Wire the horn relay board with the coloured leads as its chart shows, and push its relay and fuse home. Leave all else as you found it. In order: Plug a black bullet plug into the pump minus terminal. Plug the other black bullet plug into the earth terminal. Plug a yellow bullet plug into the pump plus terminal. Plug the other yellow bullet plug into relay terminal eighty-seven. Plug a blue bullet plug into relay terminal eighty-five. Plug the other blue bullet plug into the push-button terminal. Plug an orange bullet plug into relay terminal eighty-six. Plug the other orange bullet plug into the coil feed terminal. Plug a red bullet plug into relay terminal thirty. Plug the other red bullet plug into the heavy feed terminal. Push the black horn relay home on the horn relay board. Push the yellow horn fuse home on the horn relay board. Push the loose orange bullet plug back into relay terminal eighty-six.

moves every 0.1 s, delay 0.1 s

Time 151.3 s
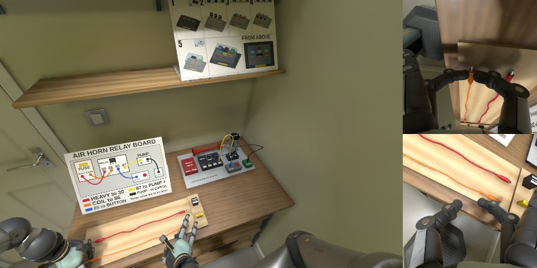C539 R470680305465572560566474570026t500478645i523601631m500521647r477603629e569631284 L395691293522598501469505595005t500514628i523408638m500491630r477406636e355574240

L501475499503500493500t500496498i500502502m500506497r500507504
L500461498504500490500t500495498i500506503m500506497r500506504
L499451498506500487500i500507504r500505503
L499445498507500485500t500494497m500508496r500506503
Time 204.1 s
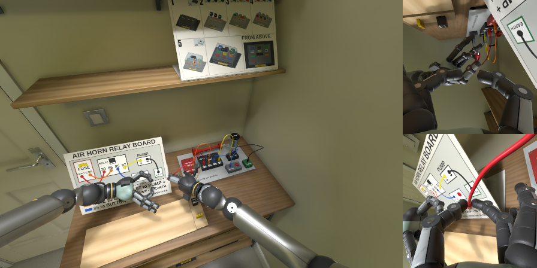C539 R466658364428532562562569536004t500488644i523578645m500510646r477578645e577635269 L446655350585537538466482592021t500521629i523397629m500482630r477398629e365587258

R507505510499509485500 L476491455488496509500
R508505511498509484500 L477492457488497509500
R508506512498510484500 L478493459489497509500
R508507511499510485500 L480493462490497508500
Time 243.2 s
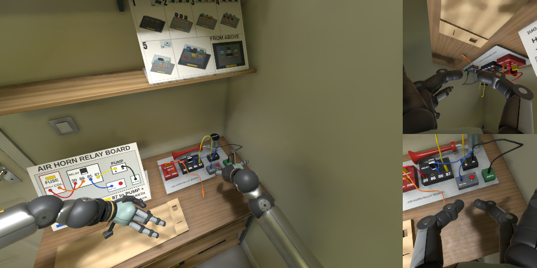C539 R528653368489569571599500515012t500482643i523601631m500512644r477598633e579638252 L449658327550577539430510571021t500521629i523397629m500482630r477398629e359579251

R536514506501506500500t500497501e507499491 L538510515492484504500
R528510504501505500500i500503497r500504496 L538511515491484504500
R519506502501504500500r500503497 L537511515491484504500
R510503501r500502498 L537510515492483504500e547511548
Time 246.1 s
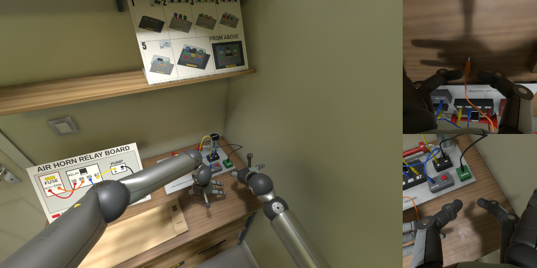C539 R545660370497568573600500504024t500479645i523601631m500520647r477602629e582637246 L500687359502598521401505485021t500521629i523397629m500482630r477398629e441595302

L501520507
L500516504501501500500
L499511500
L499505498
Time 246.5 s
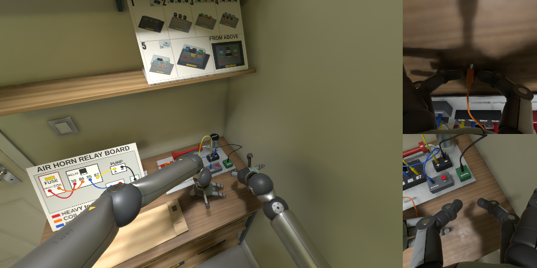C539 R545660370497568573600500504024t500479645i523601631m500520647r477602629e581637246 L501696363502598521401505488021t500521629i523397629m500482630r477398629e449596300

hold
hold
L500501498
Lt500499501m500501500
Lt500496501m500505500
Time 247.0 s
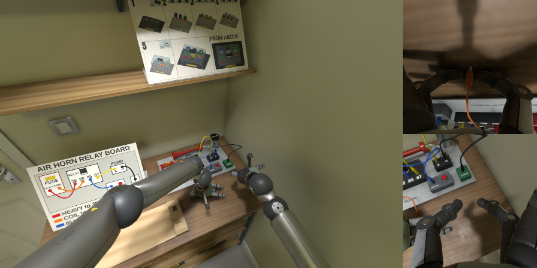C539 R545660371497568573600500504024t500479645i523601631m500520647r477602629e582637246 L501697363502598521401504488020t500520628i523397629m500482630r477398629e449597300

hold
Lm500505500
Lt500497501m500505500
Lm500505500
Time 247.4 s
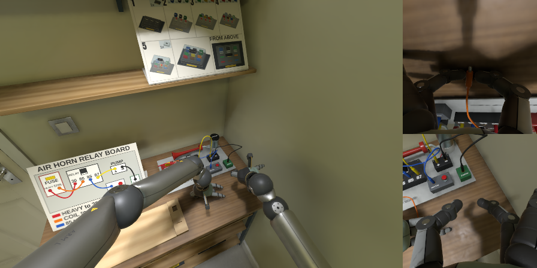C539 R545660371497568573600500504024t500479645i523601631m500520647r477602629e582637246 L501697363502598521401504488012t500516628i523397629m500487630r477398629e450597300

Lt500497501m500505500
Lt500497501m500505500
Lt500501500i500501501m500502499r500501501
Lt500499499i500505504m500504497r500504503
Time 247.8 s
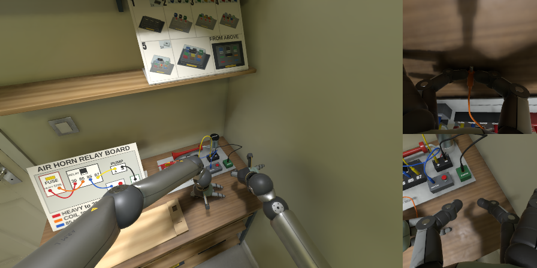C539 R545660371497568573600500504024t500479645i523601631m500520647r477602629e582637246 L501697363502598522401505488007t500515629i523397629m500490631r477398629e449597300

Li500506505r500506505
Lt500497499i500506505m500505497r500506505
Li500506505m500505498r500506505
Li500506505r500506505
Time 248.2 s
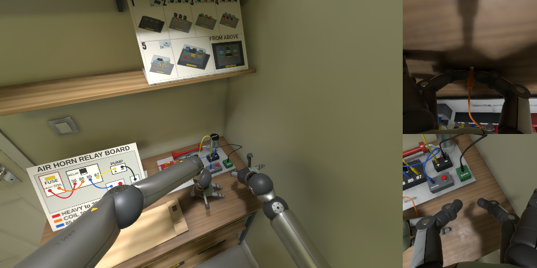C539 R545660371497568573600500504024t500479645i523601631m500520647r477602629e581637246 L501697363502598521401505488006t500515628i523401632m500491630r477403634e449597300

Li500506505r500507505
Li500506505r500507504
Li500506505r500507504
L499498498r500506504
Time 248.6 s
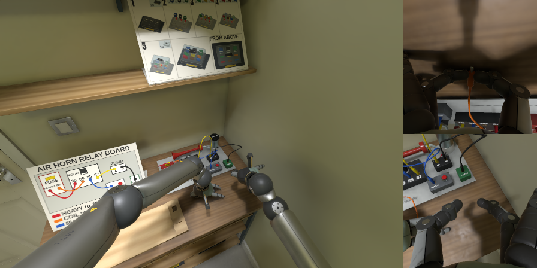C539 R545660371497568573600500504024t500479645i523601631m500520647r477602629e582637246 L501697363503598521401505488006t500515628i523403634m500491630r477411639e449597300

L499495498r500506503
L498492499
L499491499m500504498r500502501
Lt500498500i500500499m500503499r500497499
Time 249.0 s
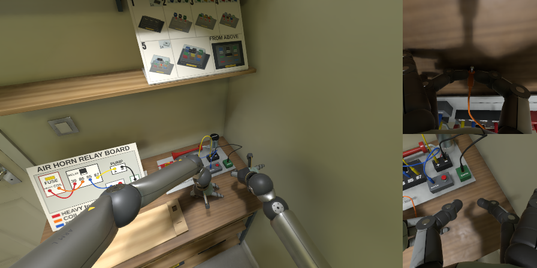C539 R545660370497568573600500504024t500479645i523601631m500520647r477602629e581637246 L501695363503598521401505488006t500515628i523408638m500491630r477418643e448596300

Li500498498r500495497
Lr500495497
Li500502501m500503498r500495497
L498497499m500504497
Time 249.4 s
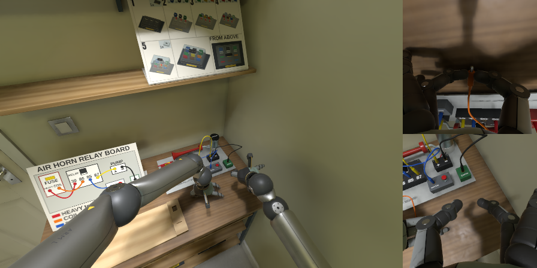C539 R545660370497568573600500504024t500479645i523601631m500520647r477602629e581637246 L501694363502598521401505488006t500515629i523407637m500491631r477413640e448596301

L496490499503503499500t500496498i500506504m500506496r500501501
L494482499506506498500i500507504r500506503
L491475498508509498500t500495498i500507504m500506497r500507504
L490472498510511498500i500507504r500506503e458491503
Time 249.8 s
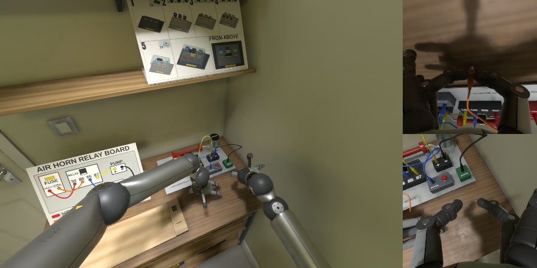C539 R545660370497568573600500504024t500479645i523601631m500520647r477602629e581637246 L499689363505596527400507495006t500515629i523413641m500491630r477414641e440596301

L490477497510511497500t500495497i500507503m500507497r500506503
L490483496510511497500i500506503m500506497
L490488495510511497500m500508496r500504502
R500499499 L489490495511512497500t500496498m500506497
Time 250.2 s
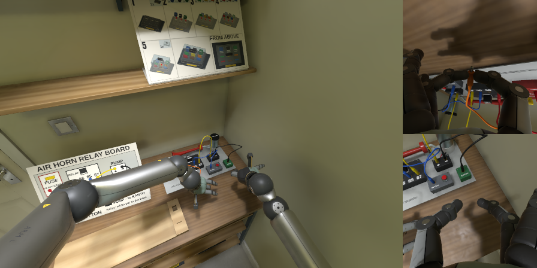C539 R545660370497568573600500504024t500479645i523601631m500520647r477602629e582637246 L496680362515591539401511513005t500514629i523421644m500491630r477420644e422592301

L489491495511512497500
L489492495511511497500
L490492495511511497500
L490492495511512497500t500495497m500508496
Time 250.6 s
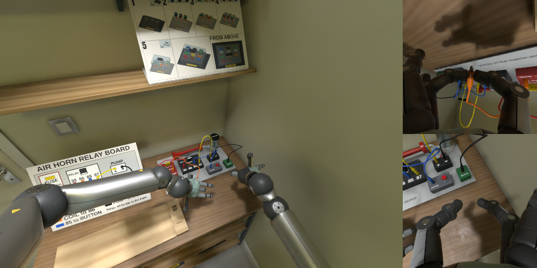C539 R546660370497568573600500504024t500479645i523601631m500520647r477602629e582637246 L492677361525584549405511529005t500514629i523422645m500491630r477422645e407591297

L489492495511512497500t500496497m500506497
L489492495511511497500t500495497m500507497
L490492495511511497500
R498499498 L490492495511512497500
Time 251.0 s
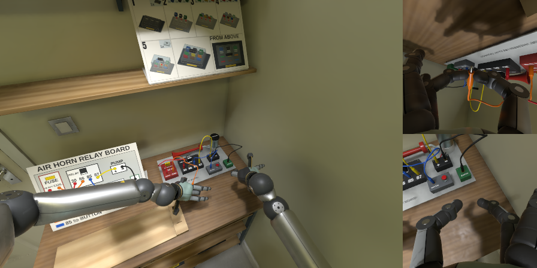C539 R546660371497568573600500504024t500479645i523601631m500520647r477602629e582637246 L488673359539573556413509549004t500514629i523422645m500492630r477422645e395589292

R490497494501498502500 L490492495511512497500t500497498m500505497e481495488
R481496488501496505500 L490492495511512496500e483495488
R470494482502493509500 L490492495510511496500
R460493477502491511500e478505479 L489493494511511497500t500496498m500506497
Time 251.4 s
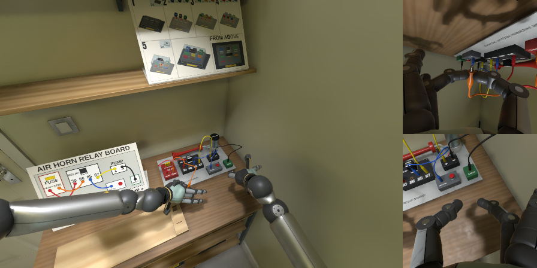C539 R539659367490567574600505508024t500479645i523601631m500520647r477602629e580638243 L484670357553561559424504565004t500514628i523422645m500492630r477422645e386587287

R456492475502491512500e482504481 L489493494511512497500m500505497
R454492474503490512500e485502482 L489492496511512497500
R454493474503489513500e487501482 L490492497511511497500
R455493475503490513500e490500485 L491493496511511497500
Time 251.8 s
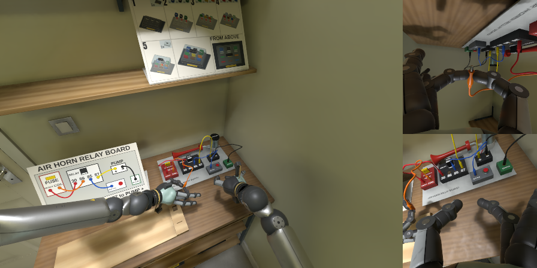C539 R520655357468560574595522523024t500479645i523601631m500520647r477602629e572639234 L479666356566549557436496577004t500513628i523422645m500492630r477422645e380586282

R454493475503490513500 L491493495511511498500
R454493474502490513500 L491492495511512498500
R454493474502490513500 L491492495510512497500
R456494477503490512500 L491493496510511497500
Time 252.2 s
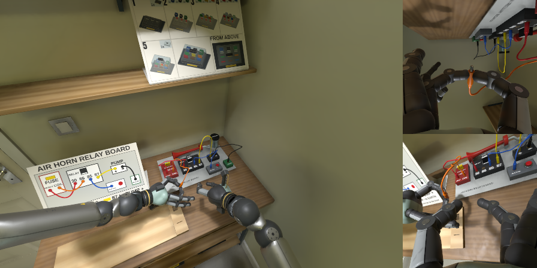C539 R499652347447549570585539537024t500479645i523601631m500520647r477602629e567639228 L476663354577537552450485585004t500513628i523422645m500492630r477422645e377586279

R461499489502492509500 L493494497508509498500
R468504502501495506500 L495495498506506498500
R476508510 L498497499
R484508512 L500499498501501500500
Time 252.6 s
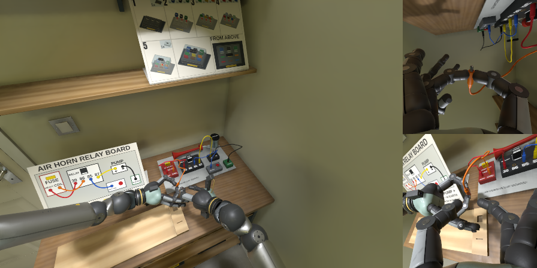C539 R482652344435540565575547546024t500479645i523601631m500520647r477602629e561639227 L473661353584529546460477589004t500513628i523422645m500492630r477422645e376586277

R493504507
hold
L502499499
hold
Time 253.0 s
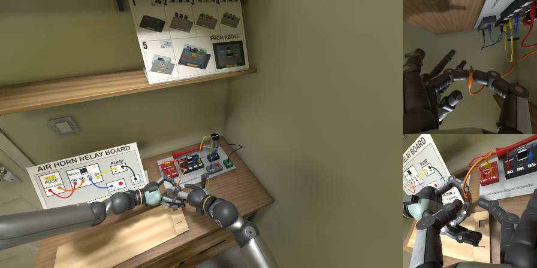C539 R479654347435540565575547546024t500479645i523601631m500520647r477602629e558640230 L473660352584529546460477589004t500513628i523422645m500492630r477422645e376586277

hold
hold
R502500500 L502499500
R503500500 L503499500
hold
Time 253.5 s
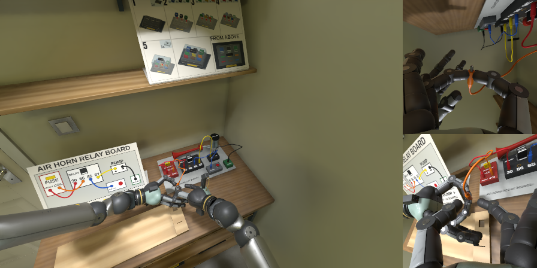C539 R479654347435540565575547546024t500479645i523601631m500520647r477602629e558640231 L473660353584529546460477589004t500513628i523422645m500492630r477422645e376586277

hold
hold
R497500502502501497500
R494501504503502495500
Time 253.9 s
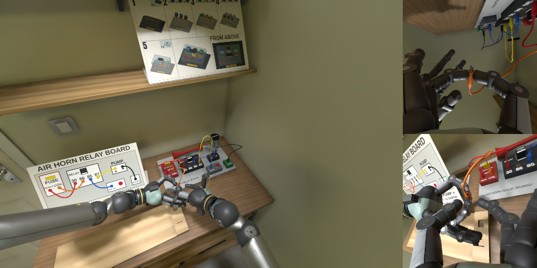C539 R479654347435540565575547546024t500479645i523601631m500520647r477602629e558640231 L473660353584529546460477589004t500513628i523422645m500492630r477422645e377586277

R492501505504502494500
R492501505504502493500
R493501505504502493500
R495501504503502494500
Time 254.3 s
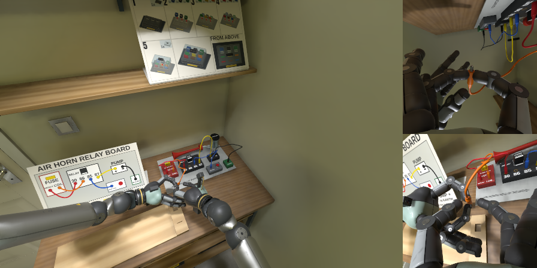C539 R476655350441542569580537546024t500479645i523601631m500520647r477602629e554640231 L473661353584529546460477589004t500513628i523422645m500492630r477422645e377586277

R498500502
R499499500
hold
hold
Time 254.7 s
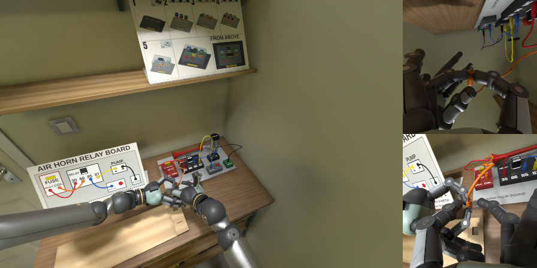C539 R474655351444543571583532546024t500479645i523601631m500520647r477602629e551640232 L473661353584529546460477589004t500513628i523422645m500492630r477422645e377586277

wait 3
R502499498
hold
R501499499
hold
hold
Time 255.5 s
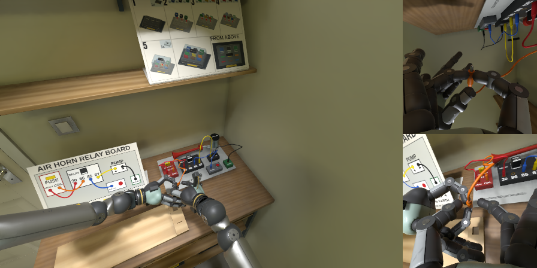C539 R474655351444543571583532546024t500479645i523601631m500520647r477602629e551640232 L473660353584529546460477589004t500513628i523422645m500492630r477422645e377586277

R500499500500500499500t500503500i500502498m500497500
Rt500505500m500495500
R500499500499500499500
Rt500505500m500495500
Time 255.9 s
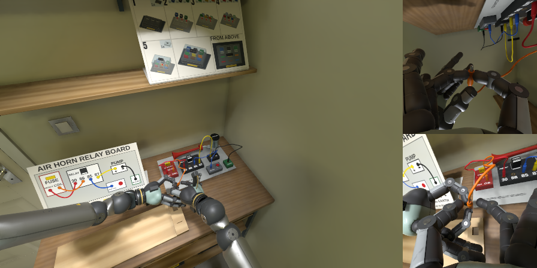C539 R474655351445544571583531546020t500480645i523600631m500518647r477602629e551640232 L473661353584529546460477589004t500513628i523422645m500492630r477422645e377586277

Rt500504500m500495500
Rt500504500m500495500
Rt500504500m500495500
Rt500504500m500499500
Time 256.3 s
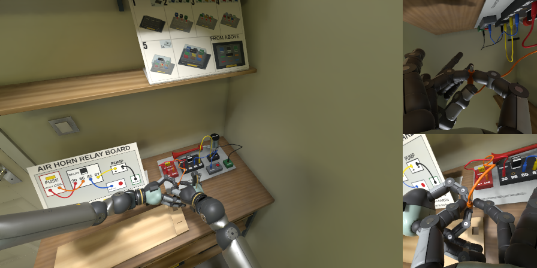C539 R474655351445545570583531546009t500485645i523600631m500513647r477602629e551641233 L473661353584529546460477589004t500513628i523422645m500492630r477422645e377586277

Rt500504499i500502498m500492497r500499501 Lt500497498m500504498
Rt500511495i500499500m500481491r500495504 Lt500499499m500501499
Rt500518491i500496503m500470483r500494505 Lt500501500m500499500
Rt500519490i500494505m500470482r500494505
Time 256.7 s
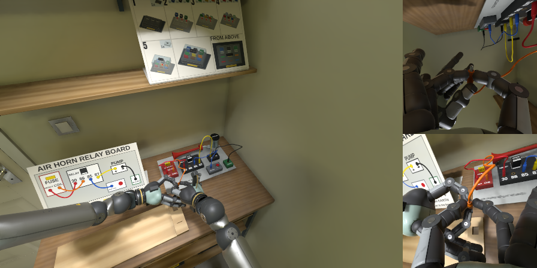C539 R474655351445545570583531546006t500487645i523599632m500511647r477601630e551641233 L473661353584529546460477589004t500513628i523422645m500492631r477422645e377586277

Rt500519490i500495504m500469482r500494505 L501499500t500502500m500499500
Ri500497502r500494505 Lm500499500
Rt500516492i500497502m500473485r500493505 Lt500504500m500497500
Rt500510496i500497502m500481491r500493504 Lt500507500i500492496m500491499r500492496
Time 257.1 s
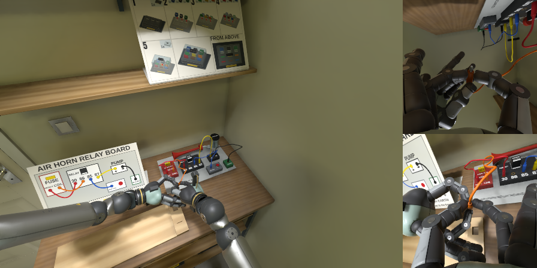C539 R474655351445545570583531546004t500488644i523591639m500510646r477593637e551641233 L473660353584529546460477589008t500515628i523422645m500489631r477422645e377586277

Rt500507497i500497502m500485494r500494504 Lt500506500i500485491m500490499r500485491
Ri500497502r500493504 Lt500503501i500484490m500493500r500484490
Rt500508497r500493504 Li500485490m500498501r500485490
Rr500496502 Li500488492r500488492
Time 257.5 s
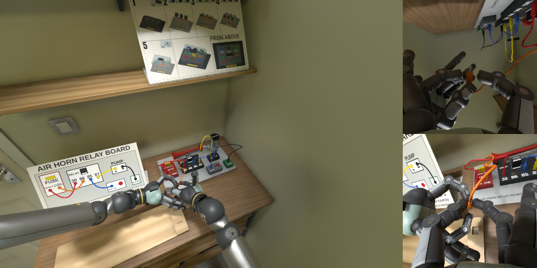C539 R474655351445545570583531546005t500488644i523588641m500511647r477585642e551641233 L473660353584529546460477589022t500520629i523409637m500481630r477409637e377586277

Rr500497501 L500499498i500492494m500501500r500492494
Rr500497501 L493497494i500495496r500495496
L485494490
Rr500497501 L478491486
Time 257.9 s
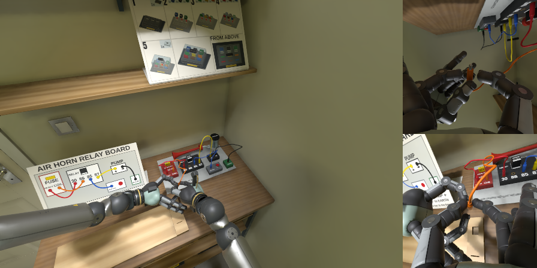C539 R474655351445545570583531546005t500487644i523587641m500511647r477580644e551641232 L471660352584529546460477589021t500520629i523398630m500481631r477398630e375585276

R501500500 L475491483498500501500
R503502507500501497500 L471491478495500504500e480477482
R507505516499502494500 L468491473492499507500e477469478
R510509527498504492500 L466492470489499508500
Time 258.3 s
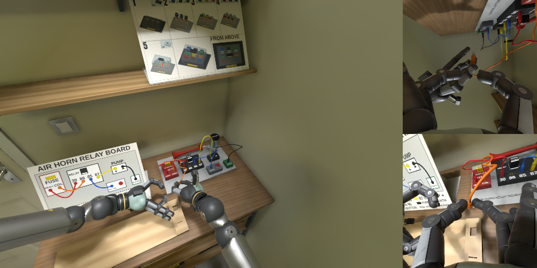C539 R475656354447547571585529545005t500487644i523587641m500511647r477578645e551641234 L459656344582535545460480589021t500520629i523397629m500481630r477397629e367578269

R513513535497505490500 L464492468488499508500e478475464
R514514539497506488500 L463491467488499509500e480476460
R514515540497506487500 L464491468488499509500
R514515542497506487500t500511496m500482491e496495548 L466492469488499509500
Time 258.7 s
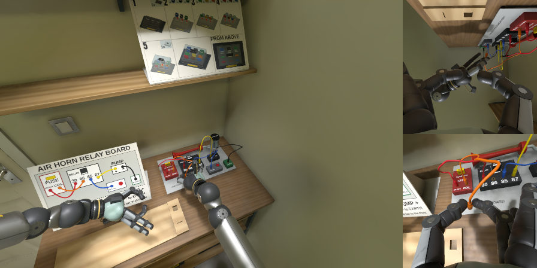C539 R480663369461557572591516537005t500487644i523587641m500511647r477578645e548641247 L442653330576552539460490591021t500520629i523397629m500481630r477397629e357566253

R513514542497506487500t500512495m500480490 L468493471488499508500
R509511539498504490500m500479489 L476494478491499506500
R503508536498503494500t500514493m500476487 L484495485494500505500
R497506532499502497500t500515493m500474486 L493498493497500503500
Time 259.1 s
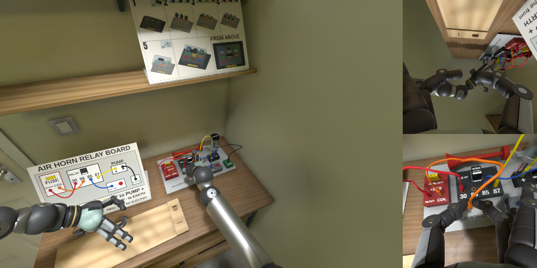C539 R485669388476566571595502531005t500488644i523587641m500510647r477578645e545638266 L429651319569565532458499591021t500520629i523397629m500481630r477397629e353560240

R494504529 L499499498
R494502524t500517492m500472484 L501499499
R495500517t500515493m500474486
R498500508t500513494m500477488r500499501
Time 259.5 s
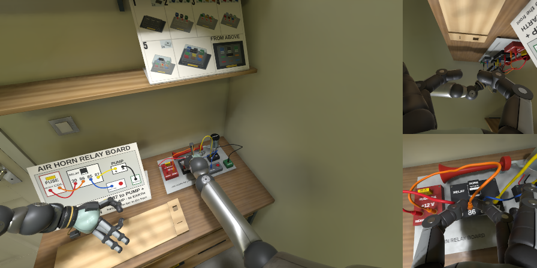C539 R482671399478567571595500530004t500488644i523587641m500510646r477578645e539633278 L428651318568567531458500591021t500520629i523397629m500481630r477397629e353559237

R500499501t500508497m500485493
hold
hold
R500505501500500498500
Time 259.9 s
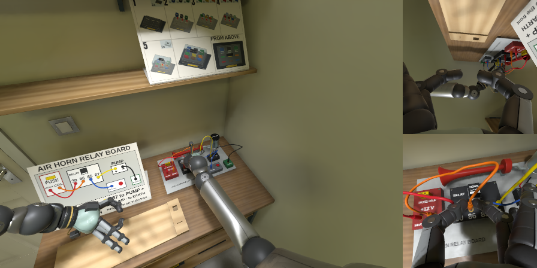C539 R482671401478567571595500530005t500488644i523587641m500511647r477577646e538632280 L428651318568567531458500591021t500520629i523397629m500481630r477397629e353559238

R499511502500500496500e500495510
R498514501500500496500
R500514501501500497500
R501510500
